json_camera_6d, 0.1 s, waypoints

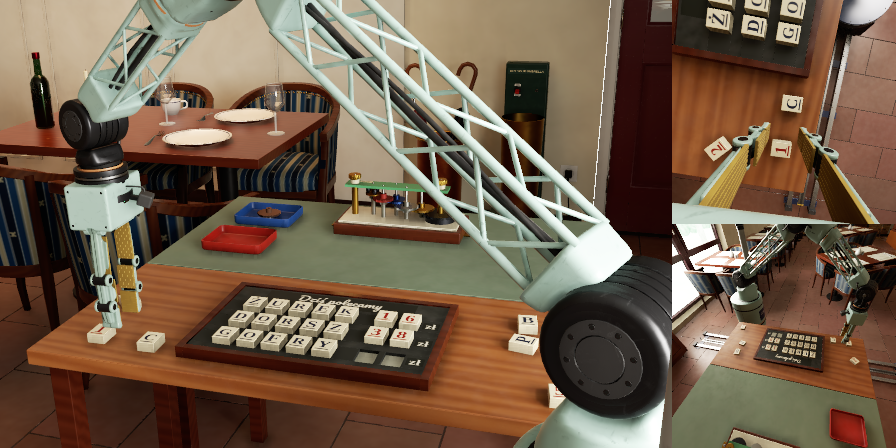R -387 149 1492, 5 95 32, -26 32 -91, 56. Base. Camera 690, -2 -94 -33
{"arm": {"position": [-0.387, 0.149, 1.492], "rotation": [0.964, 0.037, -0.265, -0.263, 0.317, -0.911], "gripper": 0.056}, "base": [0.000, 0.000, 0.000]}

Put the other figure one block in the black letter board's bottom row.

{"arm": {"position": [-0.431, 0.157, 1.507], "rotation": [0.965, 0.065, -0.254, -0.262, 0.321, -0.910], "gripper": 0.056}, "base": [0.001, 0.000, 0.000]}
